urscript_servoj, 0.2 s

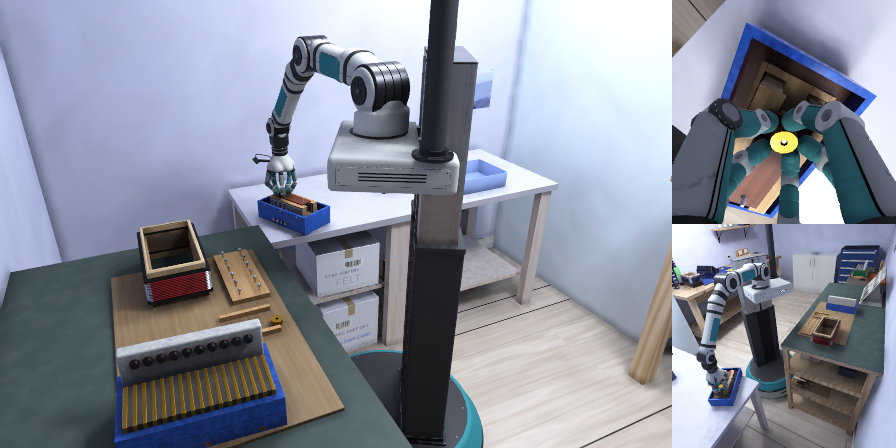R joints 55 77 62 -1 40 97, 433 -528 771, 0 -1 -100, -87 -48 1, 26, tips 0 -22 145, 16 -11 144, 12 16 144, -7 20 145, -22 -3 145. Torso joints 800. Base. Camera 36 1231 1510, 10 -89 -44, -99 -10 -1
servoj([0.9542, 1.3516, 1.0853, -0.0093, 0.7009, 1.6890])
rq_move(212)
set_thumb([0.000, -0.022, 0.145])
set_index([0.016, -0.011, 0.144])
set_middle([0.012, 0.016, 0.144])
set_ring([-0.007, 0.020, 0.145])
set_little([-0.022, -0.003, 0.145])
set_torso([0.800])
set_base([0.000, 0.000, 0.0000])

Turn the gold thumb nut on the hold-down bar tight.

servoj([0.9539, 1.3520, 1.0853, -0.0097, 0.6999, 1.6903])
rq_move(208)
set_thumb([0.000, -0.024, 0.145])
set_index([0.018, -0.012, 0.144])
set_middle([0.012, 0.017, 0.144])
set_ring([-0.008, 0.021, 0.145])
set_little([-0.026, -0.005, 0.145])
set_base([0.000, 0.000, -0.0002])
